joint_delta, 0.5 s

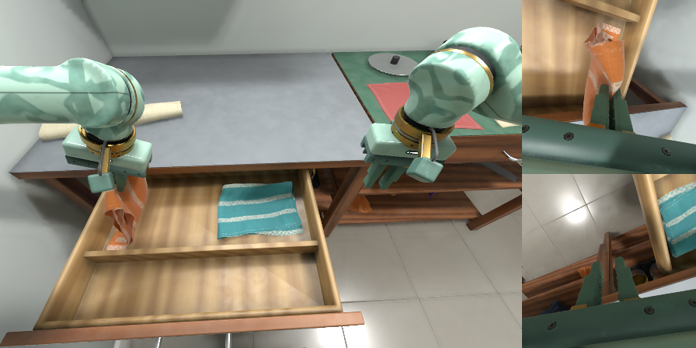R joints 106 59 -80 126 -128 119 -143, 465 -243 831, 0 0 -100, 18 98 0, 18. L joints 127 45 -111 118 132 -123 113, 495 272 819, 0 41 -91, 1 91 41, 3. Torso joints 136. Base. Head -3 52. Camera 242 -4 1157, 61 -3 -79, -5 -100 0

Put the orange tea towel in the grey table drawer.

L454406489465480513557497 B500500500 E500500
